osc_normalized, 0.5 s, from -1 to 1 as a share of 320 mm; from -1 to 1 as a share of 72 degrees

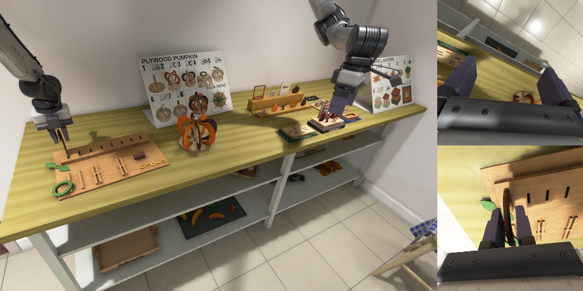R -185 -476 95, 0 0 -100, 17 99 0, 20. L 413 164 280, 5 -4 -100, 12 -99 4, 94. Base. Camera 612 -541 555, -57 58 -59, 67 74 7

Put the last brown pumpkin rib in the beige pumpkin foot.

[0.000, -0.001, 0.000, 0.002, 0.000, 0.001, 1.00, 0.000, 0.000, 0.000, 0.000, 0.000, 0.000, -1.00, 0.000, 0.000, 0.000]
